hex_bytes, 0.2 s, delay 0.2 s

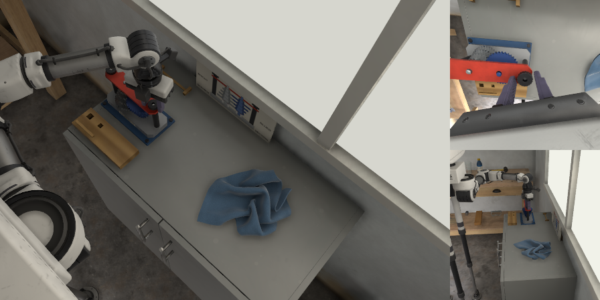R -125 934 584, 0 100 0, 91 0 -41, 37. Base. Camera 1081, 7 90 44, 100 -7 0

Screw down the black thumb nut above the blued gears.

8008008008068002BCA8F800800800
